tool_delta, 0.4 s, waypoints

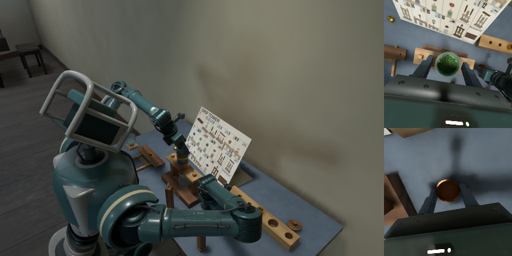R 72 902 761, 14 99 10, 60 0 -80, 55. L -63 678 951, 34 91 25, 59 0 -81, 69. Base. Camera 924, -1 51 86, 100 3 0

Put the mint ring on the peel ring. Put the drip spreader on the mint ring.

R508496454500500497490 L517485463 B500500500
